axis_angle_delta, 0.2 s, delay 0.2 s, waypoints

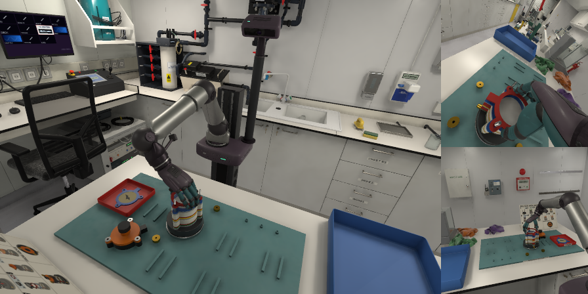R 612 138 149, -11 -1 -99, 1 100 -1, 83, tips 14 2 125, 21 100 126, 5 99 125, -13 95 121, -28 95 107. Base. Camera 1087 473 661, -81 -35 -47, -43 90 6

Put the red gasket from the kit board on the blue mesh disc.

position: 0.0 0.0 -1.5; rotation: 0.10 -0.94 -0.32 2.2; gripper: 6.8; thumb: 0.1 2.6 -0.1; index: -0.1 -1.8 0.2; middle: 0.0 -1.0 0.0; ring: 0.0 0.1 0.0; little: 0.0 0.1 -0.1
base: 0.0 0.0 0.0
